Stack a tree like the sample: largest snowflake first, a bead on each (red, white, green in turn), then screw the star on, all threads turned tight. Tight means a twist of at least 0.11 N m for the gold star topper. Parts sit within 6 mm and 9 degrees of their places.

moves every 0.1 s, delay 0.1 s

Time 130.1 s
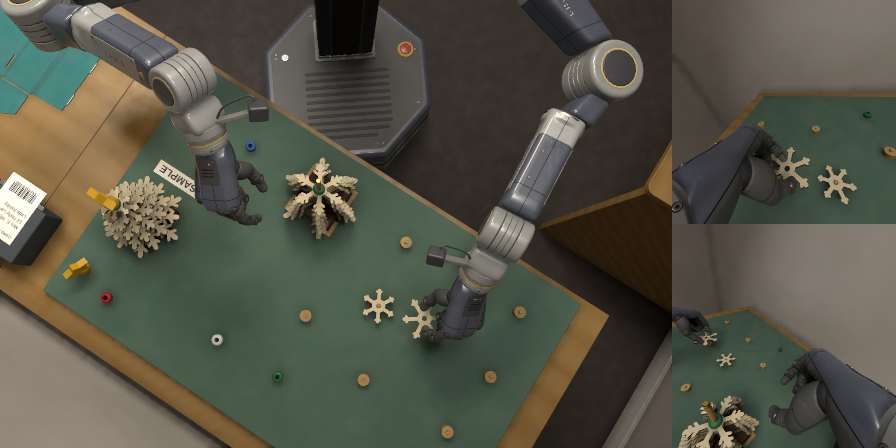C583 R470735286540591489483496401020t515523625i515571626m506543574r490541565l478539559e392717361 L541765243458591495498505600011t515470624i515433626m506456569r490459562l478460556e608725337

R466488464500500501500 L474468532500512500500
R465489464500500501500 L474468532501512500500
R465491464500500502500e505495489 L474468532501512501500e499487498
R463495466e505496490 L474469531500512501500e499484498
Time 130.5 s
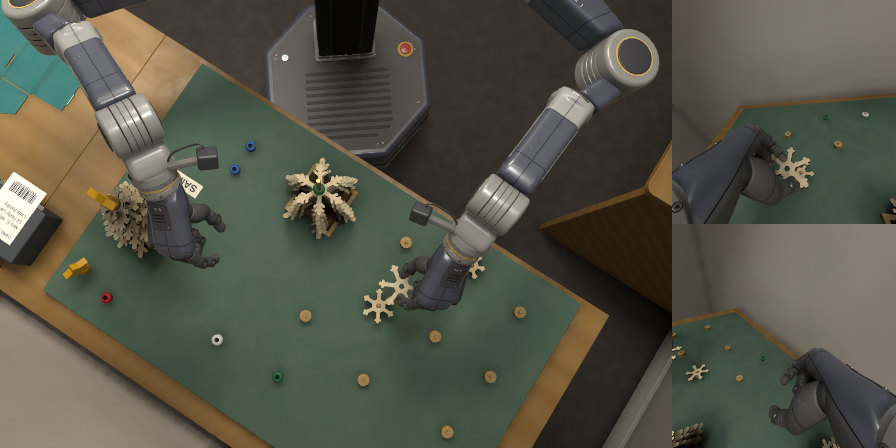C583 R454731270539592490484496401020t515522625i515571626m506543574r490540566l478539559e393716358 L529751258458591502516505599011t515470624i515433626m506456568r490459561l478460556e611720338

R460501469499501502500e505500491 L474469531500512500500e495486495
R459509474e503506495 L473469533501512500500e495488494
R458516479500500502500 L473471533501512500500
R459524486 L474477532500511500500
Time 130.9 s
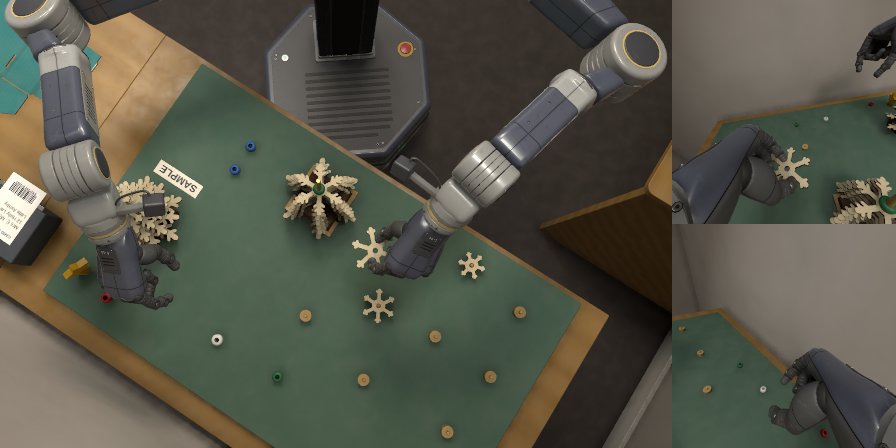C583 R436731256537593490484496401020t515522625i515571626m506543574r490540566l478539559e395716355 L518738272459591510533504594011t515470624i515433626m506456568r490459561l478460556e610713337

R460529492 L474484532500510501500
R462534497499501502500e498518507 L477490529500509501500e493496495
R464536500e498517508 L480494525500508500500e493496495
R465536502500501502500 L484497520500507500500e494499496
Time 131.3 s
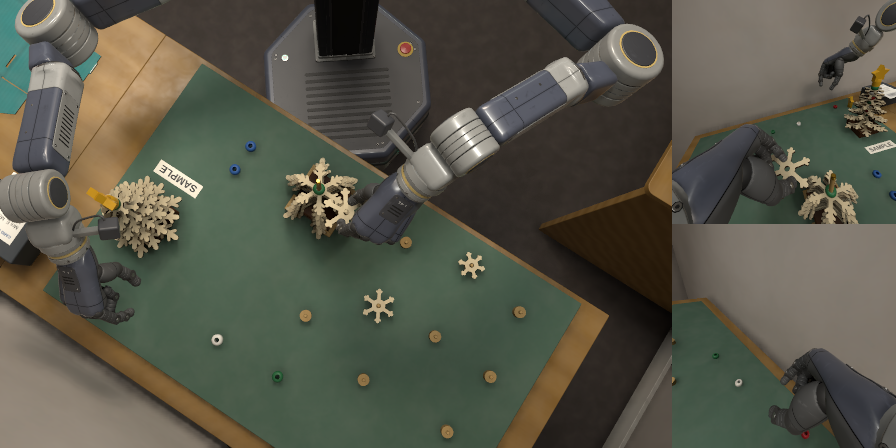C583 R418744251535593490484496401020t515522625i515571626m506543574r490540566l478539559e395723356 L507730285461591516547505588011t515470624i515433626m506456568r490459561l478460556e607710335

R466536502 L488499516500505501500
R467535501500500501500 L493500511501503501500
R469532501500500501500 L496500507501502500500
R474527501 L499500504
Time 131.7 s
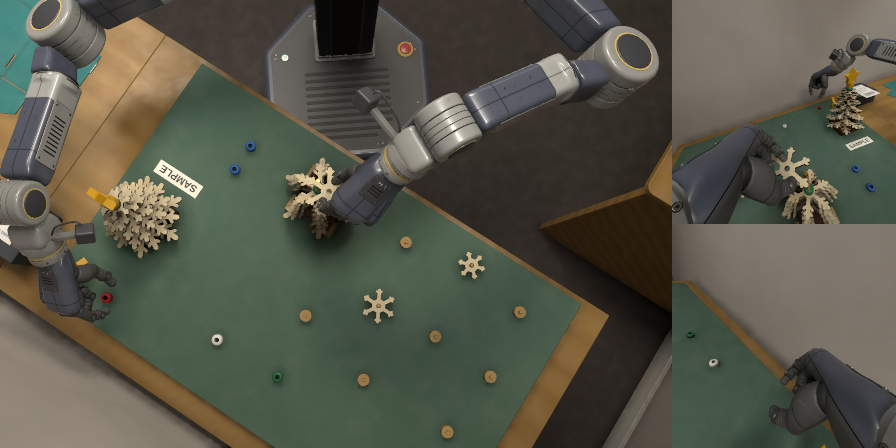C583 R402761252533594491484496401020t515522625i515571626m506543574r490540566l478539559e395731359 L501730292462590520554504584011t515470624i515433626m506456568r490459561l478460556e604710333

R478523502500500502500
R483518502
R487513501
R491508501
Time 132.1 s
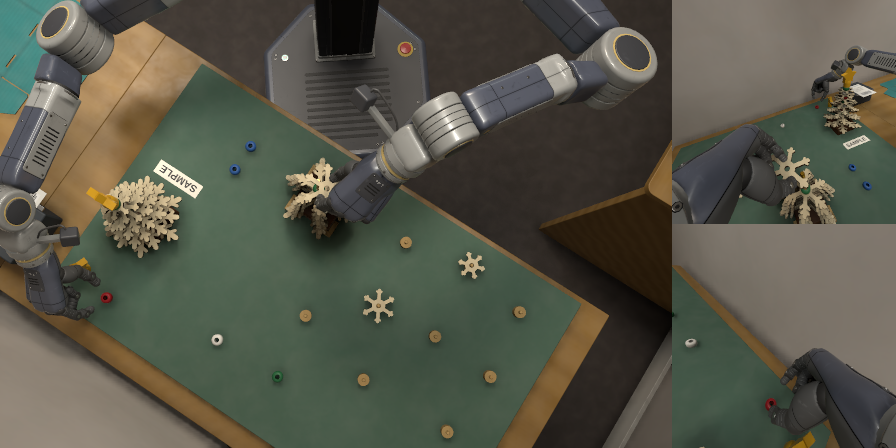C583 R391772252532594491484496401020t515522625i515571626m506543574r490540566l478539559e397735358 L500730293463591520555504583011t515470624i515433626m506456568r490459561l478460556e604710333

R495505501
R498502501
hold
hold
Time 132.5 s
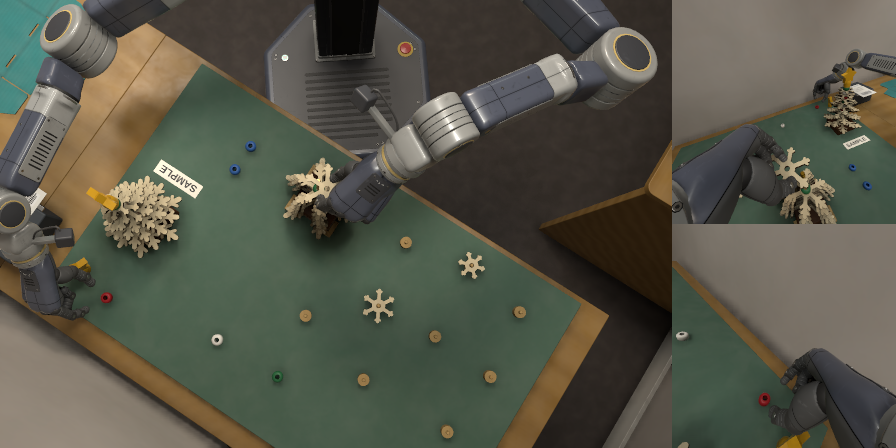C583 R388775252532594491484496401020t515522625i515571626m506543574r490540566l478539559e398736357 L500730293463590520555504583011t515470624i515433626m506456568r490459561l478460556e604710333

hold
hold
hold
R502498501
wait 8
R504503501 L499500504
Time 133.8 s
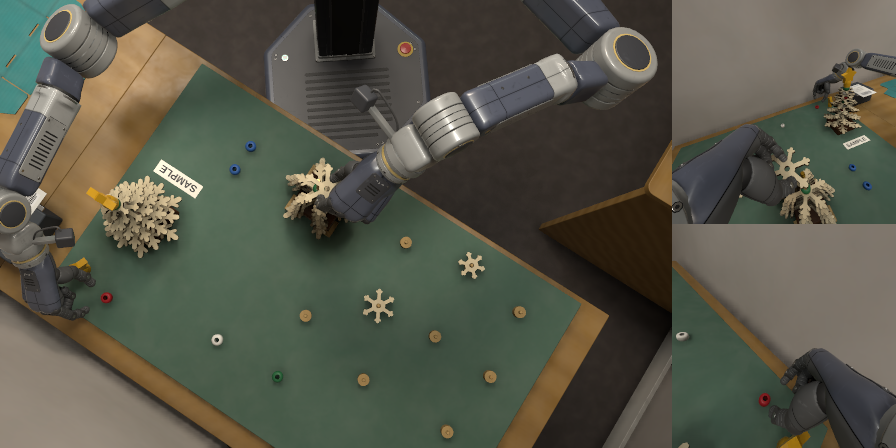C583 R389775252532594491484496401020t515522625i515571626m506543574r490540566l478539559e398736357 L500730293463590520555504583011t515470624i515433626m506456568r490459561l478460556e604710333

R508509500e501503501 L496501507
R511514500 L495503509
R511515500 L495504509
R507514500 L496504508
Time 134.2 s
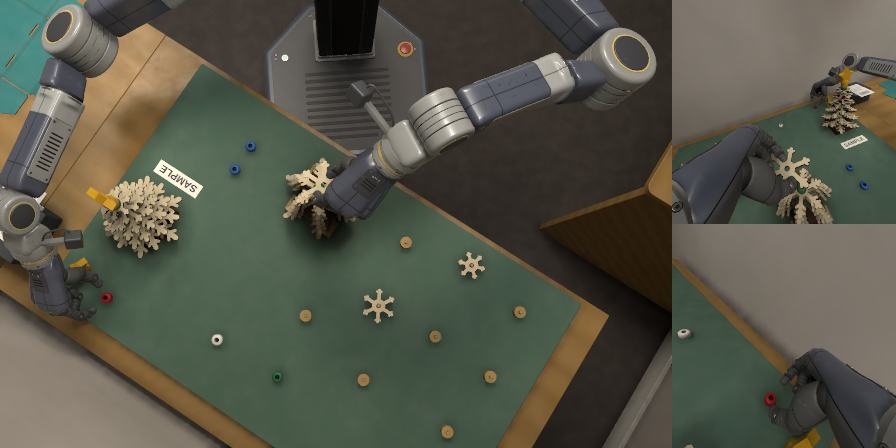C583 R391779252532594491484496401020t515522625i515571626m506543574r490540566l478539559e398738357 L499731295463590520555504583011t515470624i515433626m506456568r490459561l478460556e604710333

R504512501 L497504506
R502508501 L498505504
R501504501 L499506503
L500505501
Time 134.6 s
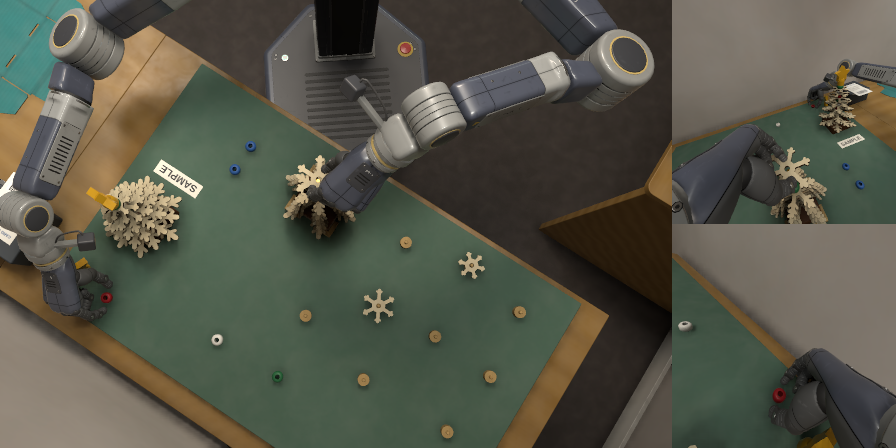C583 R393785251532594491484496401020t515522625i515571626m506543574r490540566l478539559e399741357 L497733298463591520555504583011t515470624i515433626m506456568r490459561l478460556e603710332

R501501501t499500500 L501503499
Rt499500500 L500502499
L500502500
L501502501
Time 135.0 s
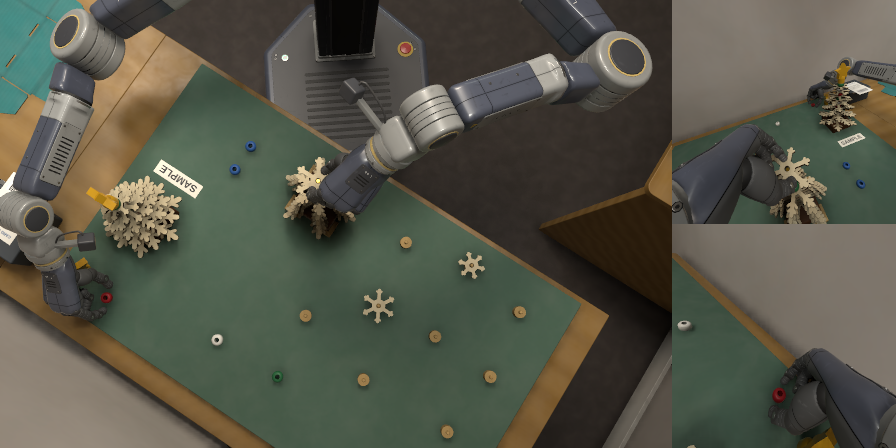C583 R393785251532594491484496401020t516522625i515571626m506543574r490540566l478539559e400741357 L497735297463591520555504583011t515470624i515433626m506456568r490459561l478460556e603712332

Rt498501500 L501502502499499500500
L501502502
L501501501500500500500
hold
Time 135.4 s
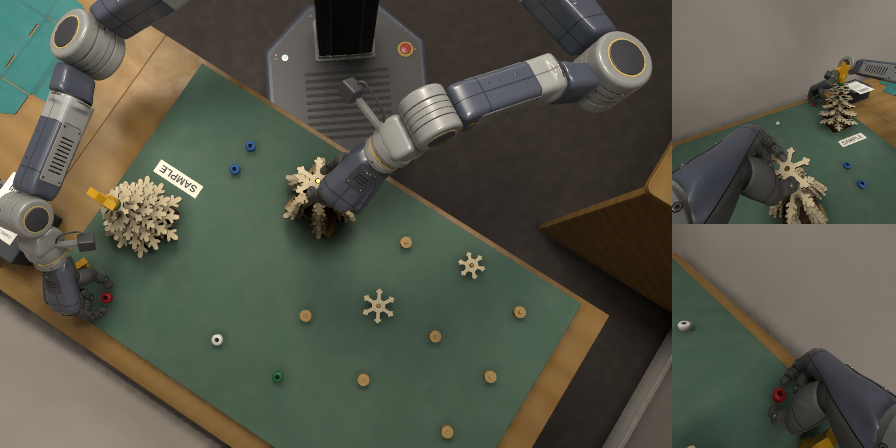C583 R393785251532594491484496401020t516522625i515571626m506543574r490540566l478539559e400741357 L497736298462591519554505584011t515470624i515433626m506456568r490459561l478460556e603712332

hold
Rt499505499i500494499 L501505501e502500501
Rt499506500i500493500 L501512501
Ri500494500 L501520500
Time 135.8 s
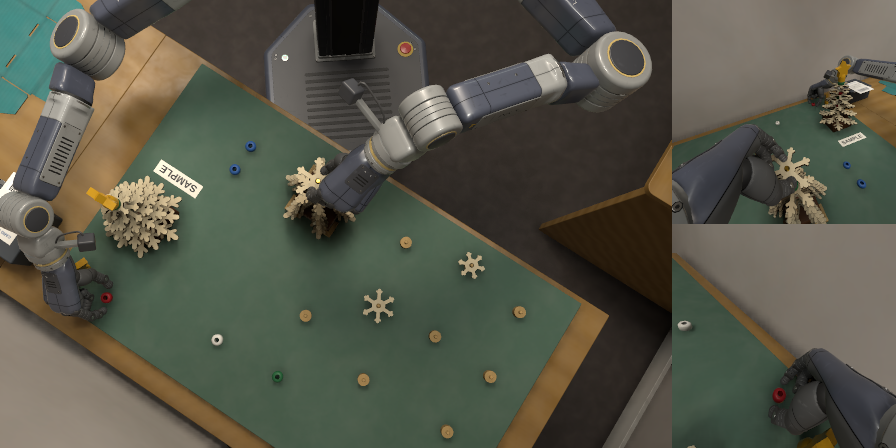C583 R393785251532594491484496401019t516523625i515570626m506543574r490540566l478539559e400741357 L497737298463591520555504584011t515470624i515433626m506456568r490459561l478460556e604712333

R501500501t499504500i500495500 L501525501
Rt499506500i500493500 L501523501
Rt499506500i500494500 L501518501
Rt499506500i500494500 L501512501e501504501
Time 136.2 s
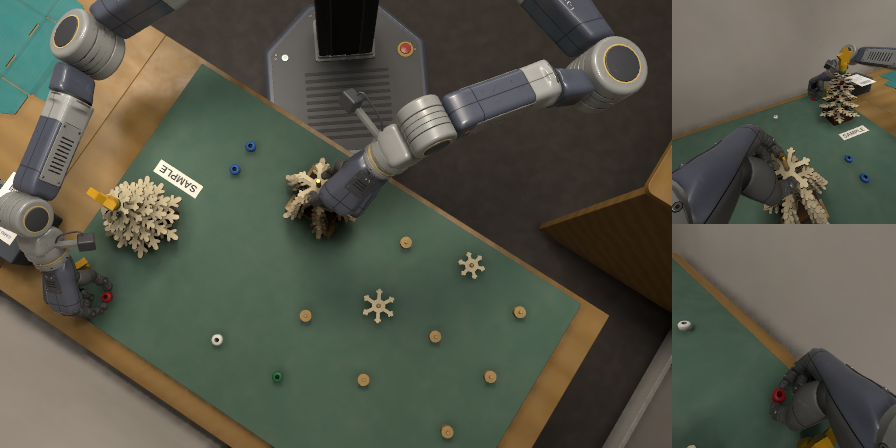C583 R393785251532594491484496401011t516527625i515562626m506543574r490540566l478539559e400741357 L497747297463591520555504584011t515470624i515433626m506456568r490459561l478460556e604718333

R501500502t500505498i501495498m500500499l501500500 L501507501t500497499i501505499
R501496502t500506498i501494498m500500497r500501498l501500498 Lt500499500i500502500
R501490501r500500497 L500500501t500501500i500499500
R501477501m500500497r500500497l500500497 Lt500502500i500498500
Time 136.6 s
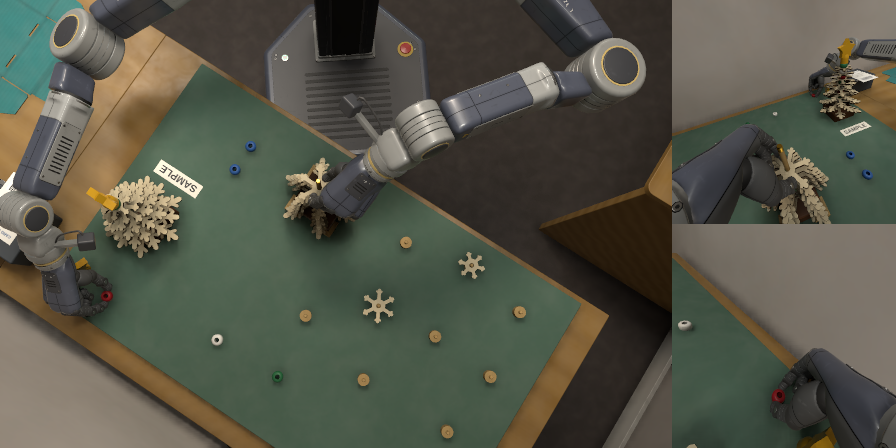C583 R393784252532594491484496401009t516528625i516560626m507544573r490540565l479539559e399741357 L497751297463591520554504584012t515471625i515433626m506456568r490459561l478460556e605719334

R501467501m500500497r500500497 Lt500503500i500496500
R501457501e493477498 Lt500504500i500495500
R501451502 Lt500510500i500492500m500500502r500500502l500500502
R501447502 L501493501t500507500i500497500m500501504r500501503l501501502
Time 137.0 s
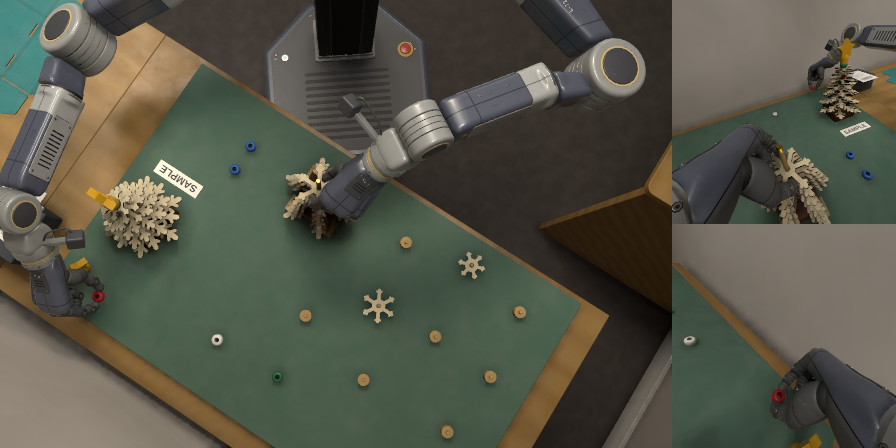C583 R393771251531594491484496401009t516528625i516560626m507544570r490540562l478539556e397734357 L497751297463591520554504584017t515474625i515428626m506456568r490459561l478460556e605719334

R501447501 L502487500m500500505l501501503
R503447501m500500499r500501499l500501499 L508483497r499500502l500500502
R506448503e499471495 L515482493m500500502r500500502l500500502
R514450508e497473502 L523483485
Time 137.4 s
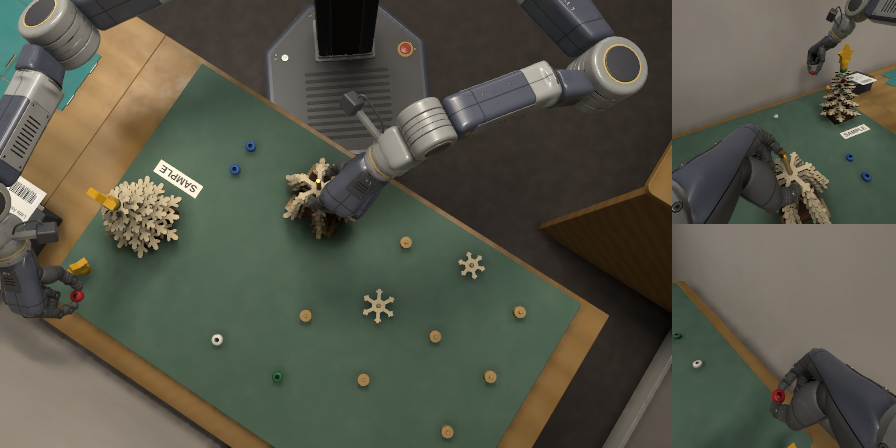C583 R393749252531594491484496401009t516528625i516560626m507544569r490540561l478540555e395723356 L498746297463591520555504584025t515481625i515425626m506456573r490459564l479461559e605717334

R522455513e496479505 L529489477499500499500m500500501
R532466518e495488510 L528502471498500498500
R541478522e493494513 L523516467498500497500
R545489524e493499515 L518526465498501496500
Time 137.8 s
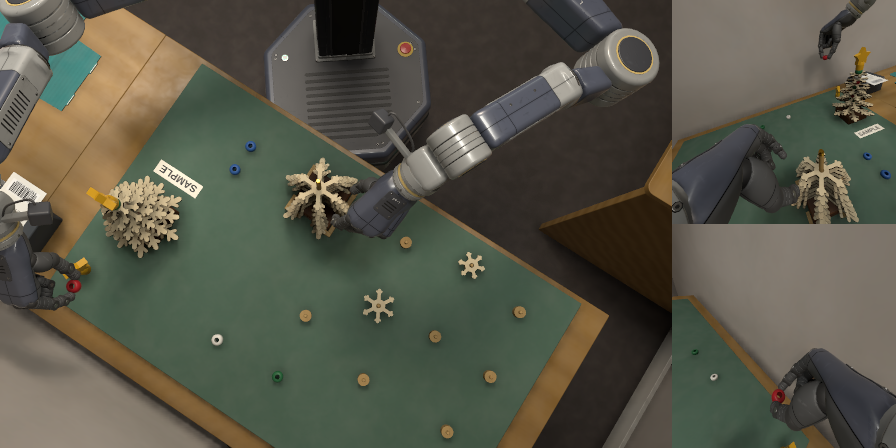C583 R402730256531595491484496401009t516528625i516560626m507544568r490541561l478540555e393714359 L509742287464591518555505584025t515481625i515425626m506457574r491459566l479461560e609717336

R546496525e494502514 L515529465497501496500e492511496
R546499525e495501511 L515531465497500496500
R547500525 L516530466497500496500
R548501525 L516529468497500496500
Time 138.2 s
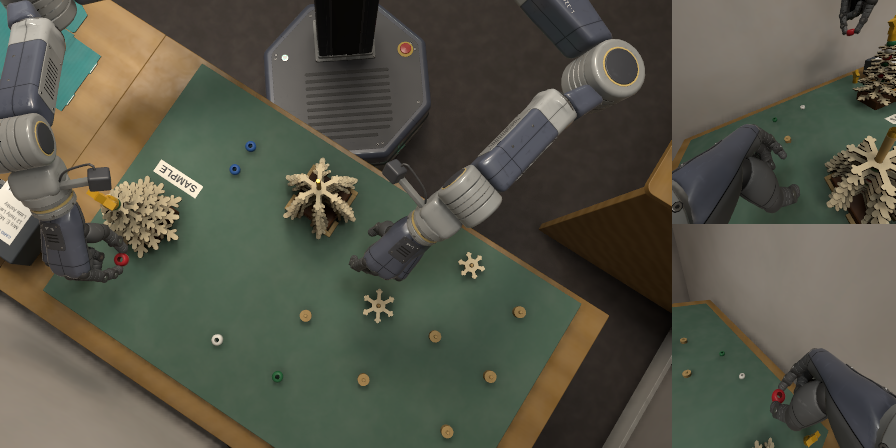C583 R422727266531594490484495401009t516528625i516560626m507544568r490541561l478540555e390714366 L515755270469594516556504583025t515481625i515425626m506456574r491459566l479461560e605722334

R548500525e499496502 L514525470497500496500
R547499526e501492498 L512522474497500496500
R547499526e501492496 L510519479497500497500
R547499525e504491490 L508514484498500498500
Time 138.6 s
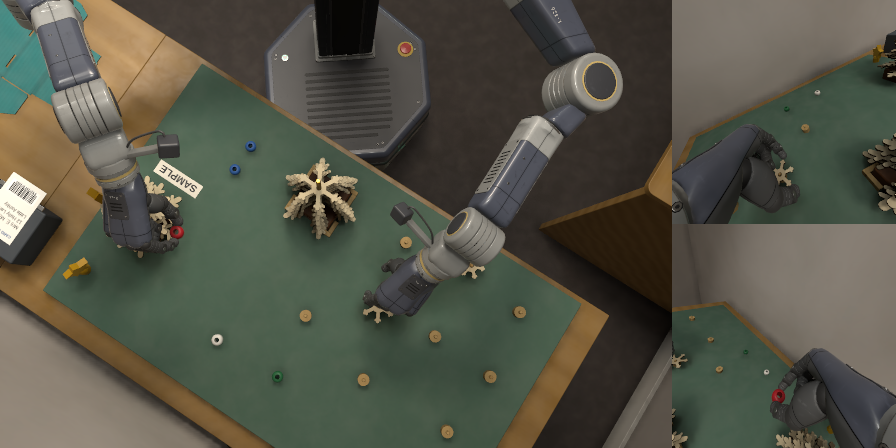C583 R443727277531595491484496401009t516528625i516560626m507544568r490541561l478540555e390712367 L521767256475596513557504582025t515481625i515425626m506456574r491459566l479461560e599727331

R547500525500500500500e506487487 L506510488498500499500
R547500525e508486483 L504507492499500499500
R547500525e511485479 L503504495
R544500524e514484477 L502502498
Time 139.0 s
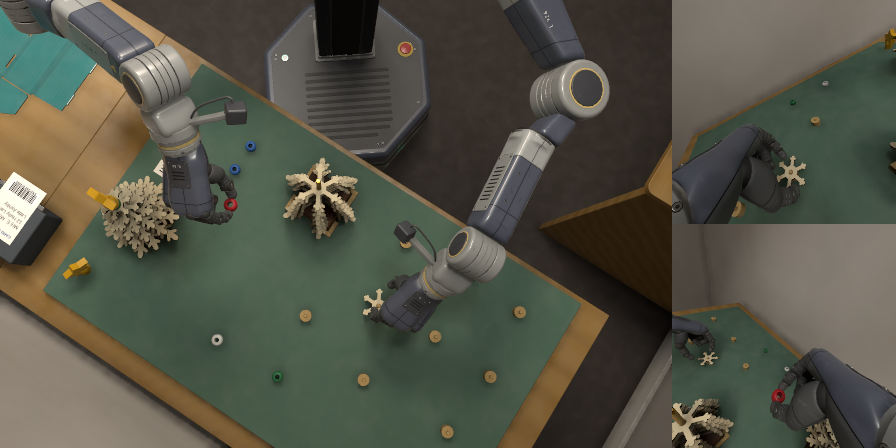C583 R464728287531595490483495401009t516528625i516560626m507544568r490541561l478540555e392707362 L524772250477597511557504582025t515481625i515425626m506456574r491459566l479461560e595728330

R541500522e517491472
R536499519e518501469
R530500516e519506470
R523500513e517510474
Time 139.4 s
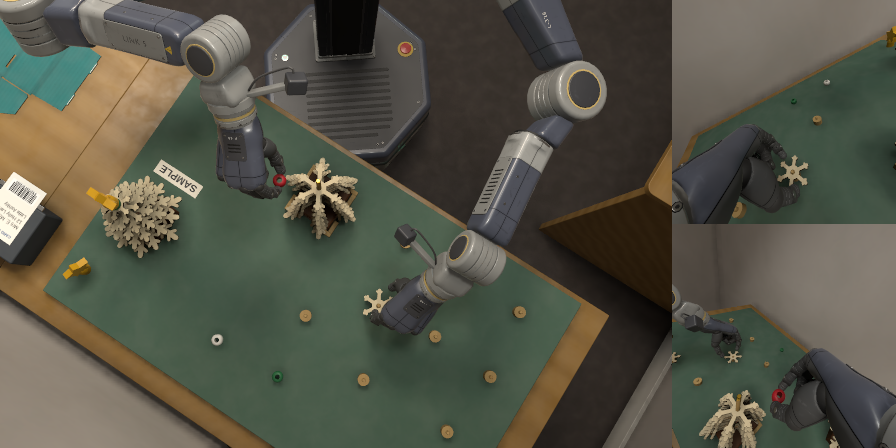C583 R482728296531595490483495401009t516528625i516560626m507544568r490541561l478540555e398703351 L524773249478597511557504582025t515481625i515425626m506456574r491459566l479461560e594729330

R517499510
R512499507
R509500506
R506500504
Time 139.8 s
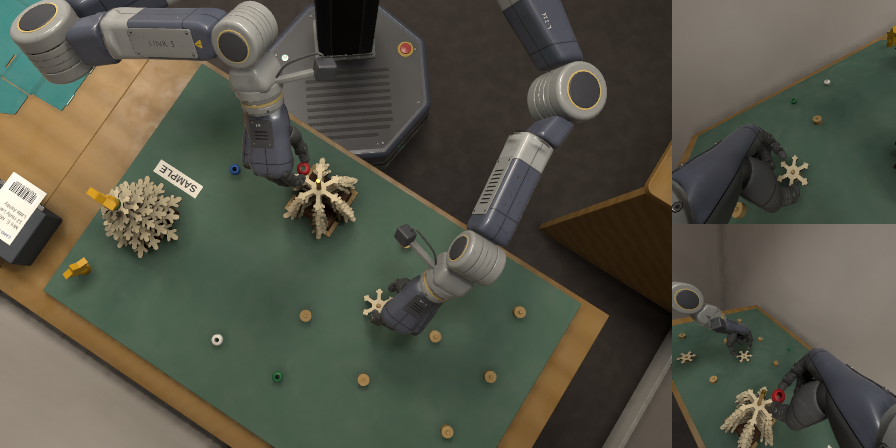C583 R490728300531594490483495401009t516528625i516560626m507544568r490541561l478540555e404704343 L524773249478597511557504582025t515481625i515425626m506456574r491459566l479461560e594729330

hold
hold
hold
hold
hold
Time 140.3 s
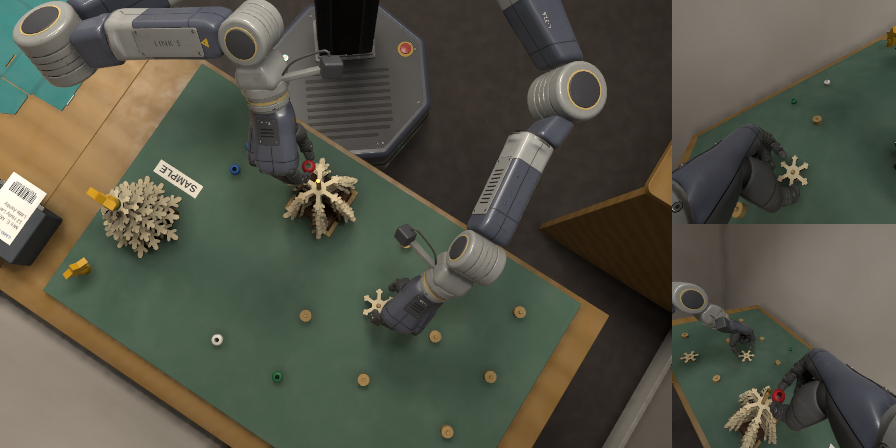C583 R491728301531595491484496401009t516528625i516560626m507544568r490541561l478540555e405703341 L524773249478597511557504582025t515481625i515425626m506456574r491459566l479461560e594729330

R500500502
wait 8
R502500499 L499505499
R505501496 L497512497
R507503494 L496518496
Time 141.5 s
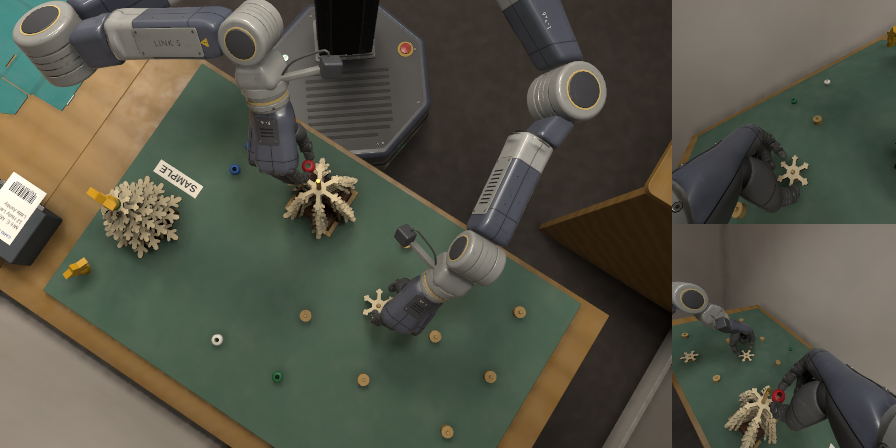C583 R492728301531595491484496401009t516528625i516560626m507544568r490541561l478540555e405703341 L524774249478597511557504582025t515481625i515425626m506456574r491459566l479461560e594729330

R507503494 L497520497499499500500
R506504495 L499518499
R505504497 L500514501
R503504498 L500509501
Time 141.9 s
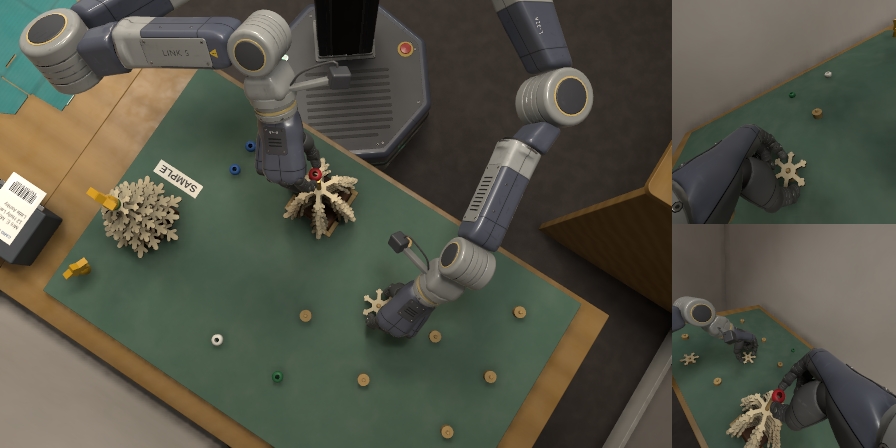C583 R494730298531595491484496401009t516528625i516560626m507544568r490541561l478540555e408704339 L523782247478597510556504583025t515481625i515425626m506456574r491459566l479461560e591733329

R502504500 L500505501
R501504500 L501502501
R500503500
R499503499
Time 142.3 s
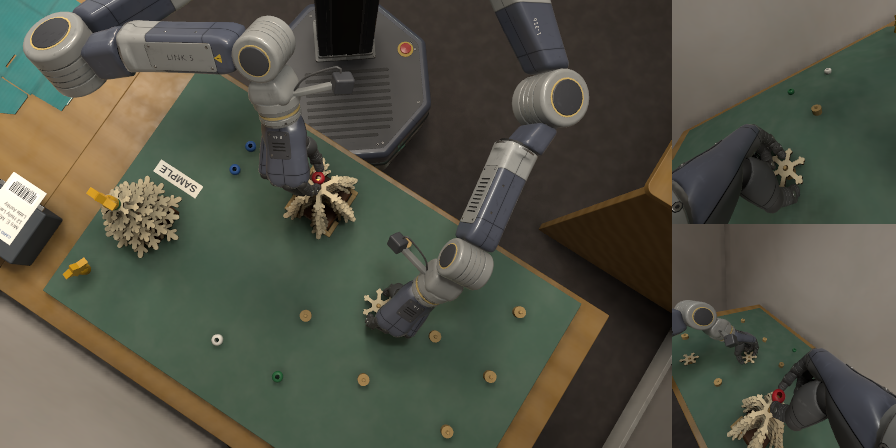C583 R495732297531595491484496401009t516528625i516560626m507544568r490541561l478540555e408705338 L523785247478597510556505582025t515481625i515425626m506456574r491459566l479461560e590735330

hold
R500502501
R501503502
hold
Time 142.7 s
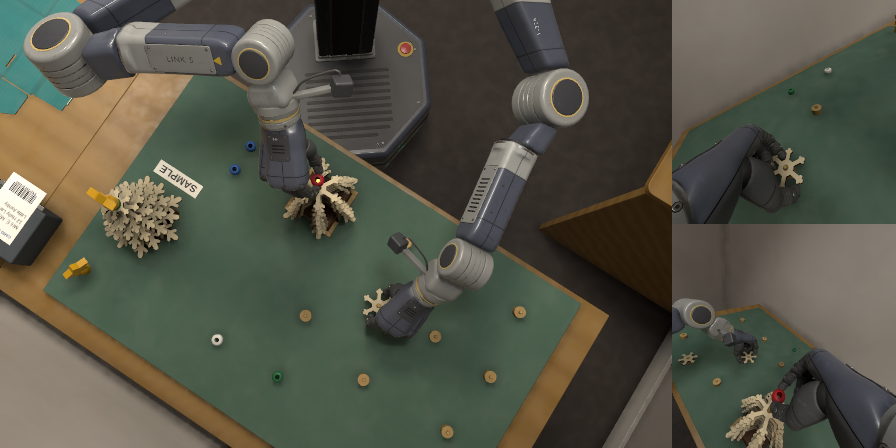C583 R495733296531595491484496401009t516528625i516560626m507544568r490541561l478540555e408706338 L523785247478597510556504583025t515481625i515425626m506456574r491459566l479461560e590735330

hold
hold
R500504501 L500498502t500500499e500496499
R500511501 L500494502
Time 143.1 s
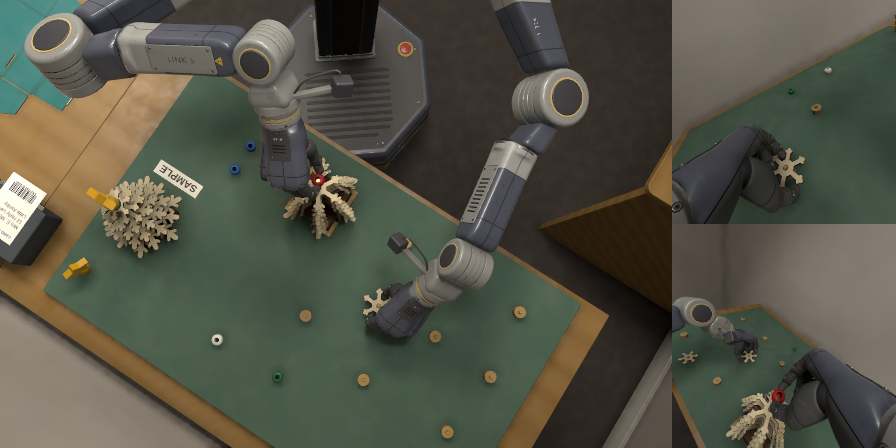C583 R495734297531595491484496401009t516528625i516560626m507544568r490541561l478540555e408706338 L523785247478597510556504583025t515481625i515425626m506456574r491459566l479461560e590735330

R501518501e497509501 L500493501
R501523502e498511501 L501495501t500497501i500506500
R500521502e498512501
R500517501e498510501 Lt500496501i500507500
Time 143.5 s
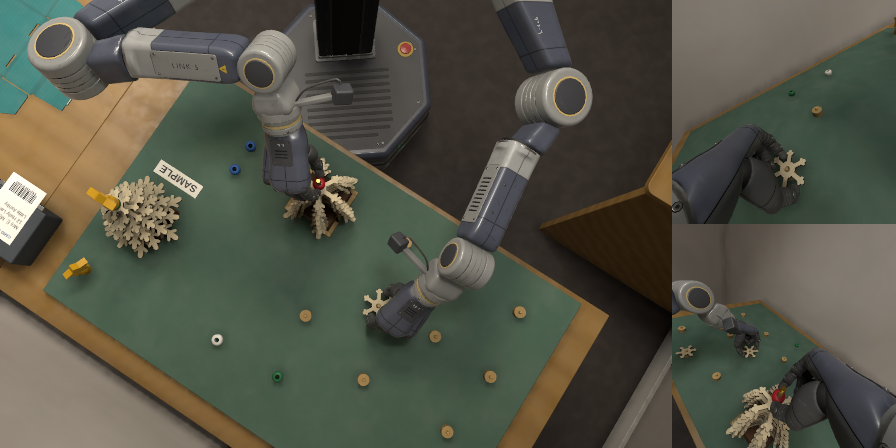C583 R495742297531595491484496401009t516528625i515560626m507544568r490541561l478540555e407710339 L523783247478597510556504583022t515480624i515428626m506456574r491459566l479461560e591733329

R500512501e498506501 L500500502t500495500i500507500
R500507501t500504499i500496499 Lt500494500i500507500
Rt500501500i500499500 L500500501t500494499
R501500502t500499500i500501500 L500501501t500494500i500502499
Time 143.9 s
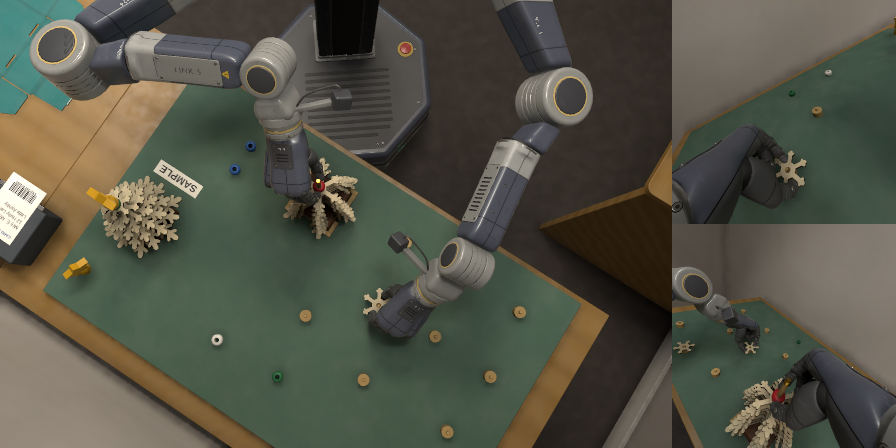C583 R495747297531595491484496401009t516528625i515560626m507544568r490541561l478540555e406713339 L523783247478597510556505583014t515474625i515434626m506456574r491459566l479461560e591733330

R501499503t500498500i500502500 L500501502t500495500
R501498503t500497500i500503500 L501501502t500497499i501508498l500500499
R501493503t500495500i499504500 Lt500497498i501510498m500500497r499500498l500500498
R499487502t500494500i500510499m500500502r500500502l500500502 Li501509499r499500497l500500497
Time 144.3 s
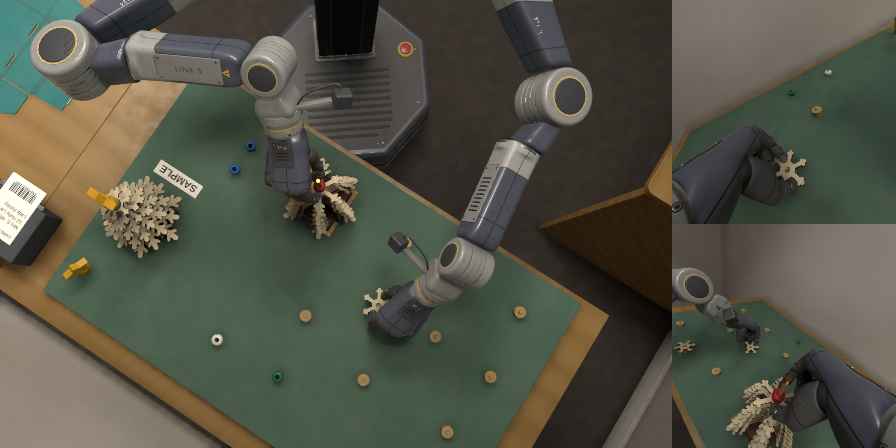C583 R495747297531595491484496401013t516526625i515564626m507544568r490541561l478540555e406712339 L523783247477597510556505583011t515471625i515434626m506456574r491460566l479461559e590733330

R491482502t500497500i500508499m500499503r500499503 L500496502m500500497
R482480503i500505499m500499504 L500489503m500500497r500500497l501499498
R473483502500501500500t500501500m500500502r500499503l500500502e481497523 L499478505
R468489497500503499500i500499500m500501503r500500502 L496468509
